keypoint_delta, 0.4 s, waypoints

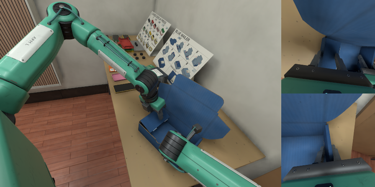R 256 548 243, 59 77 24, 65 -28 -70, 26. L 116 501 403, 34 94 4, 65 -21 -73, 47. Base. Camera 573, 6 68 73, 100 -8 0

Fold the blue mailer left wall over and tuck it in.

R499519500508493500502495506 L500526463496503571501472567 B500500500
